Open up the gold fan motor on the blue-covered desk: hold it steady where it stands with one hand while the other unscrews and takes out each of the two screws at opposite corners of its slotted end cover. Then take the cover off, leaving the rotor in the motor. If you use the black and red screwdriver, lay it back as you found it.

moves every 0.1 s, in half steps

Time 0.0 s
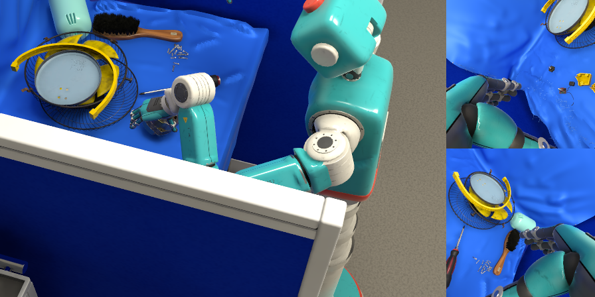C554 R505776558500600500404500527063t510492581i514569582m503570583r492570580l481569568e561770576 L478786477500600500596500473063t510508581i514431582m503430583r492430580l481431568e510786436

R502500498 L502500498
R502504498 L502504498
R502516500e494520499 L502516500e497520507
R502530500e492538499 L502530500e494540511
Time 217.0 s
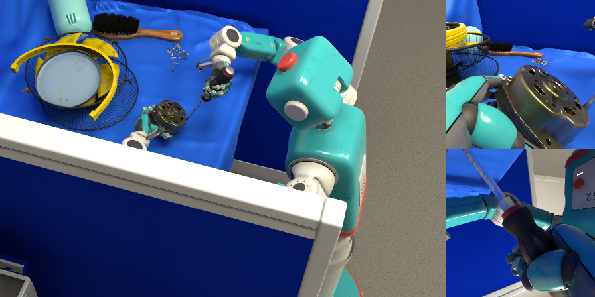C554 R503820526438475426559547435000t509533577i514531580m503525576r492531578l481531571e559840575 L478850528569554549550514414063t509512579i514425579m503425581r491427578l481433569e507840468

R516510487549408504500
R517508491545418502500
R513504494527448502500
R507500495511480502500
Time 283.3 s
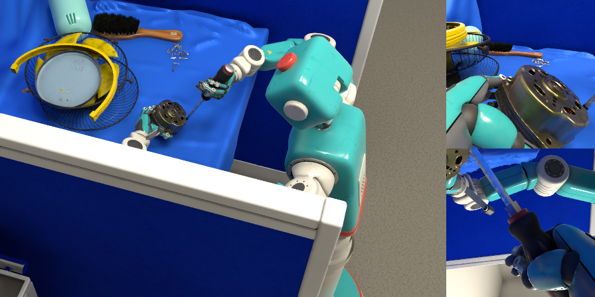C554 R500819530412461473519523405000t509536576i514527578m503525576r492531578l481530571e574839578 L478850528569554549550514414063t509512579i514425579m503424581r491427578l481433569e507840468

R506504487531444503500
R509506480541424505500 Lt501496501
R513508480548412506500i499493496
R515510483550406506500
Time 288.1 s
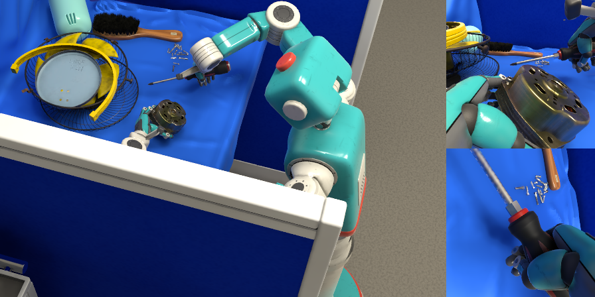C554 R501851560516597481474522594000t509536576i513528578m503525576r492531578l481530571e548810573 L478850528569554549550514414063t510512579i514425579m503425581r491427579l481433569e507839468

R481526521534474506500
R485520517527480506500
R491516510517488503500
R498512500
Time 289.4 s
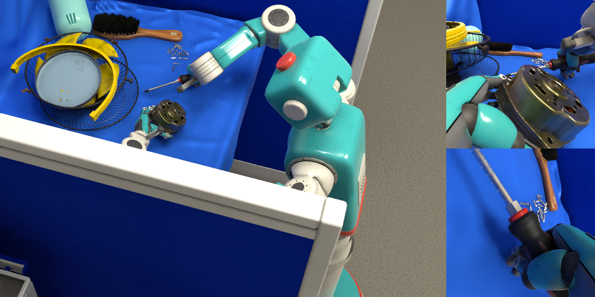C554 R498857564513599503458503591000t509536576i514528578m503525576r492531578l481530571e547812573 L478850528569554549550514414063t509512579i515425580m503425581r491427579l481433569e507839468

Rt500499500i500501500m500501500r500501500l500501500 Lt499496501
Rt500498500i500502500m500502500r500502500l500502500
hold
Rt500497501i500503501m500504502r500503500l500502500
Rt500495502i500504502m500507503r500505501l500504500
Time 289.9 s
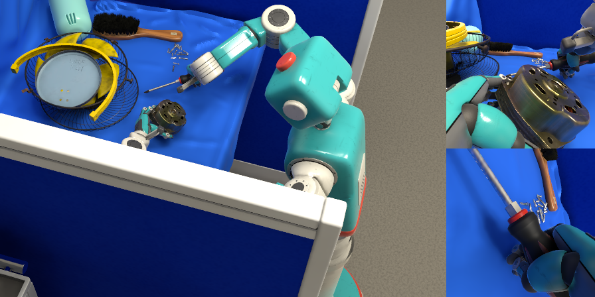C554 R498857564513599503458503591000t509535575i514529578m504525574r492533578l480533571e547812573 L478850528569554549550514414063t510512579i515425580m503425581r491427579l481433569e507839468

Rt500495503i500505502l501504500
Rt499490503i501509503m500510504r500505501l501509500
Rt500483506i501514505m499512507r499505501l503509500
Rt500478506i501517505m499512507r499505501l503510500
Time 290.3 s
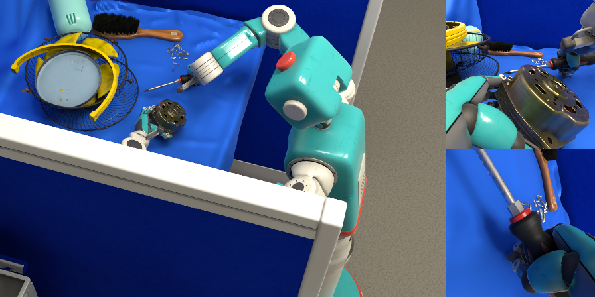C554 R498857564513599503458503591000t509533576i514535580m503528574r492539579l481541571e547812573 L478850528569554549550514414063t510512579i515425580m503425581r491427579l481433569e507839468

Rt501473506i501517504m499512507r500504501l501505501
Rt500484502i500505501m499509504r500503501
Rt500499500i500498500m500506502l499499501
Ri499497499m500507501r500503500l500501500 Lt500496501
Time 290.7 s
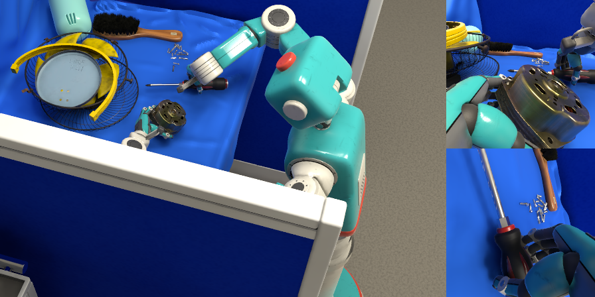C554 R498857564513599503458503591026t510509582i515548584m502543583r492544580l482546572e547812573 L478850528569554549550514414063t510512579i515425580m503425581r491427579l481433569e507839468

Rt500506500i499498499m501505500
Rt500502501i499502500m501506500r500504500l500503500
Rt500501501i499502500m500502500
Rt500499501i500503500m500502500r500504500l500504500
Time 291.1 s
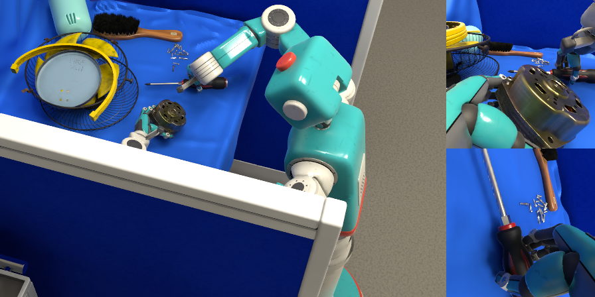C554 R498857564513599503458503591026t510513582i514548583m503549583r492547580l482549572e547812573 L478850528569554549550514414063t511512579i515425579m503425581r491427579l481433569e507839468

Rt500498500i500503499
Ri500501500
Rt500499499
Rt500498499i500502500m500502500r500503500l500503500
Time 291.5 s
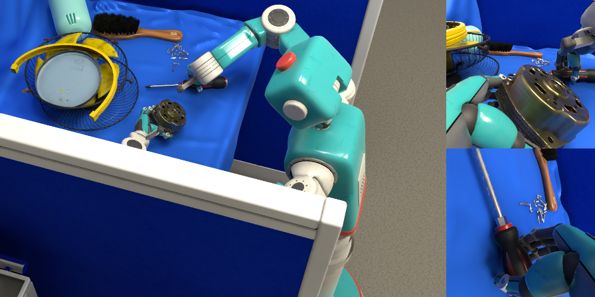C554 R498857564513599503458503591029t510511582i514550583m503550583r492551580l482552572e547812573 L478850528569554549550514414063t511512579i515425579m503425581r491427579l481433569e507839468

Rt500498500
Rt500498500m500502500l500502500
hold
Rt500495500i500505500m500506500r500505500l500504500
Rt500494500i500506500 Lt498496501
Rt500495500r500505500
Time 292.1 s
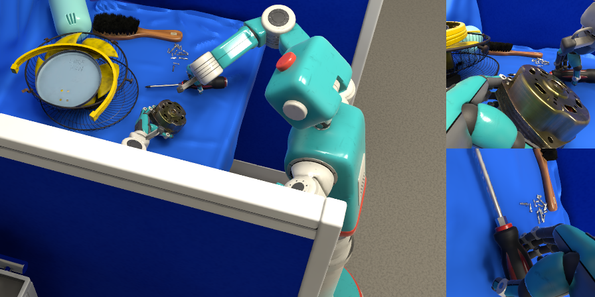C554 R498857564513599503458503591040t510506582i514556583m503556583r492556580l482557572e547812573 L478850528569554549550514414063t510512579i515425579m503425581r491427579l481433569e507839468

Ri500502500r500502500
Rl500501500
hold
Rl500501500
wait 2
R502490498
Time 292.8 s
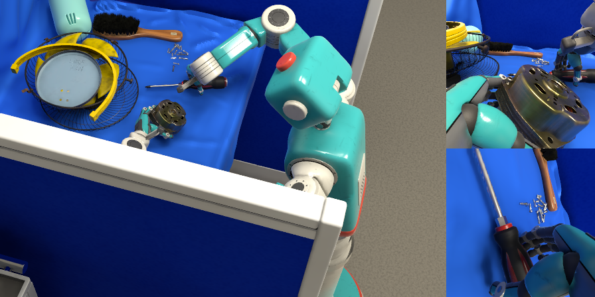C554 R498857564513599503458503591044t510504582i514558583m503558583r492558580l482559572e547812573 L478850528569554549550514414063t510512579i515425579m503425581r491427579l481433569e507839468

R502480498
R504478497499504504500
R506480497498508511500
R507478495497510517500
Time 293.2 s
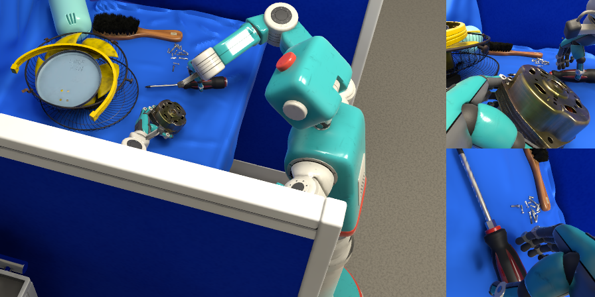C554 R498853564508600501462502592044t510504582i514558583m503558583r492558580l482559572e548811573 L478850528569554549550514414063t510512579i515425579m503425581r491427579l481433569e507839468

R507474493495510519500
R506472489493512521500
R508470485492514524500
R508470476493514528500
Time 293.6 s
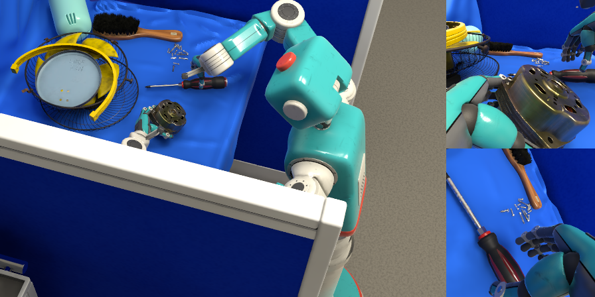C554 R499847561491600496470501595044t510504582i514558583m503558583r492558580l482559572e551810575 L478850528569554549550514414063t510512579i515425579m503425581r491427579l481433569e507839468

R507472470493516530500
R506474464491518530500
R505476461491518530500
R502482455491516530500
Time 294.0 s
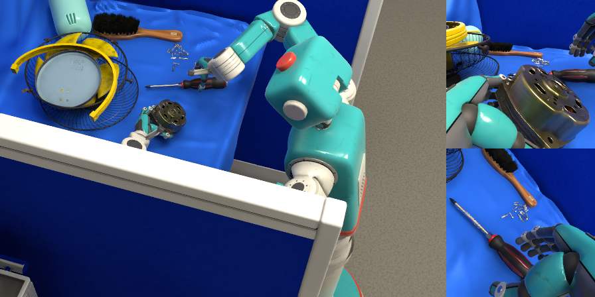C554 R499842554469595493482502598044t510504582i514558583m503558583r492558580l482559572e551809575 L478850528569554549550514414063t510512579i515425579m503425581r491427579l481433569e507839468

R502488451491516532500
R500496449491518530500
R499500447491518530500e465494475
R497506448493516528500e465486473
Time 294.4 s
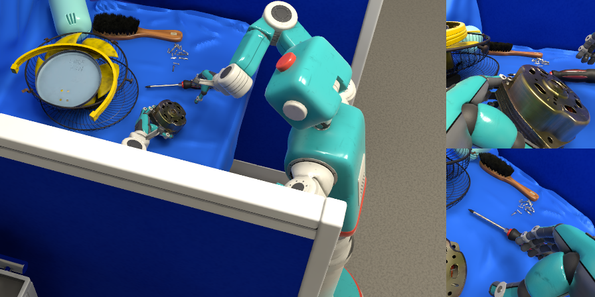C554 R498841543447585492494506600044t510504582i514558583m503558583r492558580l482559572e546808571 L478850528569554549550514414063t510512579i515425579m503425581r491427579l481433569e507840468

R496510452492514526500e464488470
R496514454494512523500e464488468
R495518458493512521500e463492462
R496518464495510517500e470492469
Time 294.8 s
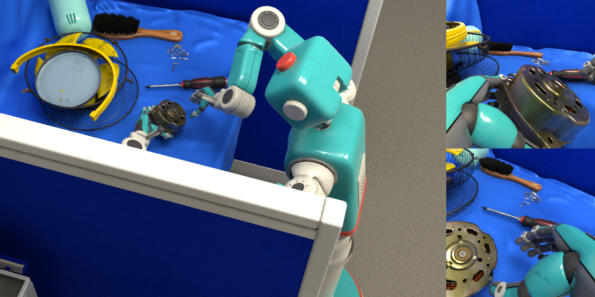C554 R496844535435576493501509600044t510504582i514558583m503558583r492558580l482559572e538805564 L478850528569554549550514414063t510512579i515425579m503425581r491427579l481433569e507839468

R497514472496508513500e475498470
R499508484e485500482
R501502494498502502500e495500495
hold
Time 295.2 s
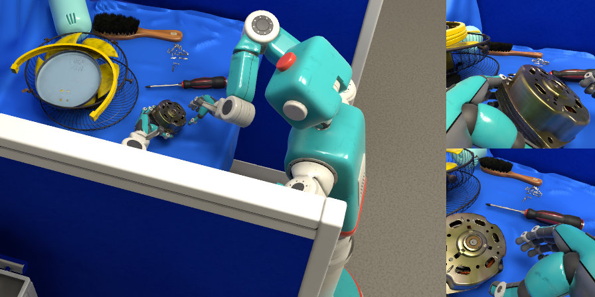C554 R495846531430571495504511599044t510504582i514558583m503558583r492558580l482559572e535804560 L478850528569554549550514414063t510512579i515425580m503425581r491427579l481433569e507839468

hold
hold
Rt500499500i499502500m500497499r500499500
Rt500495499i498506499m500485493r500490498l501495501
Rt500491499i497509498m501476482r501473486l503479499
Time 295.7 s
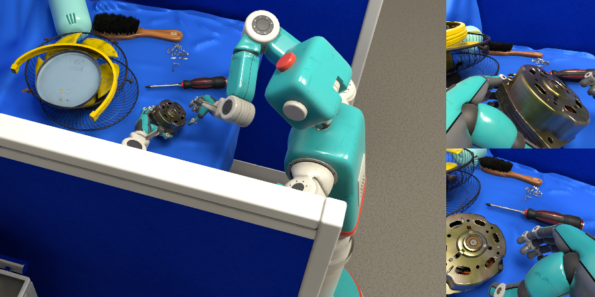C554 R495846531430571494504512599044t510501582i513561582m503548579r492552579l482556573e535804560 L478850528569554549550514414063t510512579i515425580m503425581r491427579l481433569e507840468

Rt500490498i497509498m501476473r501471473l505467484
Ri498506498m500486474r501480470l503473471
Rm500495486r500493479l501488472
Rt500498499m501498495r500499489l500499482
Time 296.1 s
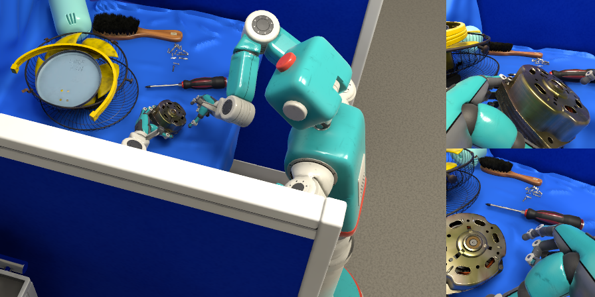C554 R495846532430571494504512599046t510493580i510569580m504529551r493526547l486525545e535804560 L478850528569554549550514414063t510512579i515425580m503425581r491427579l481433569e507840468

Rm500500497r500500496
R502500500t500502499i500497498r501500497l501500496
R500504500t500509495i499489493m500500498
R498506498t500511493i500489493e497496494
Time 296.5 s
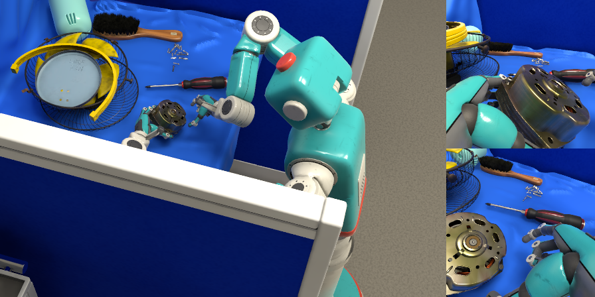C554 R495846532430572494504512599037t510498578i510561576m504529549r494526543l486525539e535805560 L478850528569554549550514414063t510512579i515425580m503425581r491427579l481433569e507840468

R498506498t500510494i500490495e496492490
R500508498t500509496i501491498e497494492
R500508498502500500500t501509499i501488500 Lt500496501i498505501
R498506498i500495500
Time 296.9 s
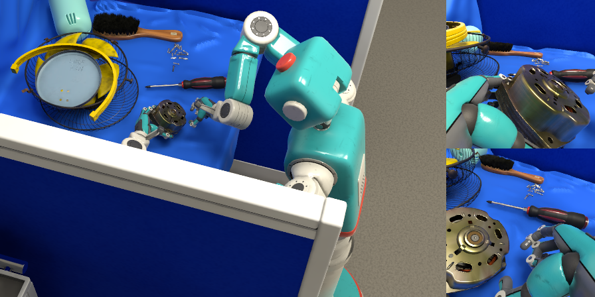C554 R494848531430572495504511599019t510510573i511548573m504528549r494526543l486525539e534803559 L478850528569554549550514414063t510512579i515425579m503425581r491427579l481433569e507840468

R498508500t500504500i500495500
R498508500t500504500i500499500
R498508498t500504499i502491497m500500499
R500508498t500501500i500498500m500500501
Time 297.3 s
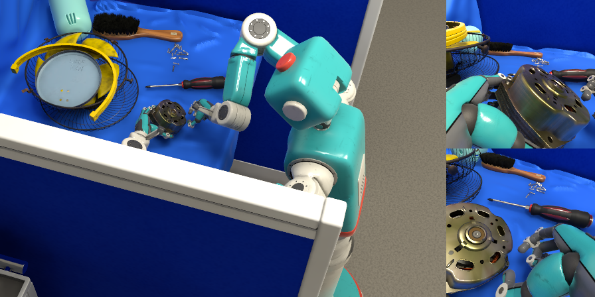C554 R493850532430572495504511599013t511514573i511545573m504528549r494526543l486525539e534804558 L478850528569554549550514414063t511512579i514425579m503425581r491427579l481433569e507840468

R500508498t501506498i501494498m500501500
R498506498t502516494i502488494m500500499r500500499l500500499
R500504498t500502500i499502501m501500500r500501500l500501500
Rm500500501
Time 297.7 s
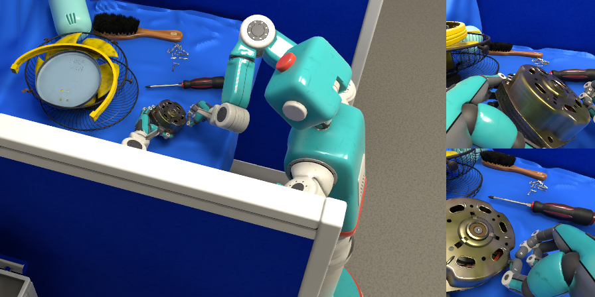C554 R493852531430572495504511599001t511523570i512538571m504529548r494527543l486526539e533805558 L478850528569554549550514414063t511512579i514425579m503425581r491427579l481433569e507840468

Rl500500501 Lt498496501i498505502
R502498500t500496501
hold
Ri500501500
R502500500502498502500
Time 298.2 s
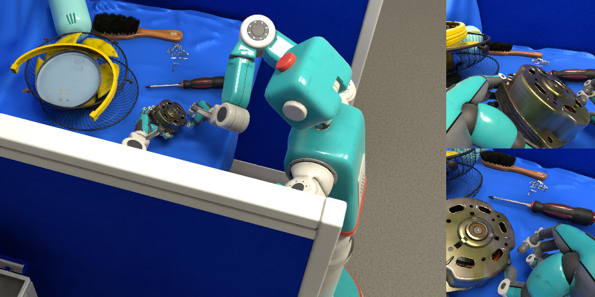C554 R493852532430572495504511599010t511517572i511545573m504529549r494527543l486526539e533805558 L478850528569554549550514414063t510512579i514425579m503425581r491427579l481433569e507840468

R500504498506498501500
R498506498511500502500
R496508499
R496508499
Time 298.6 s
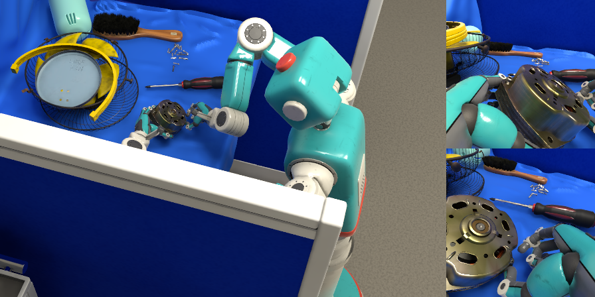C554 R492853532429571498503506600010t511517572i511545573m504529549r494527543l486526539e532806556 L478850528569554549550514414063t510512579i514425579m503425581r491427579l481433569e507840468

R498506498
R500504498
hold
hold
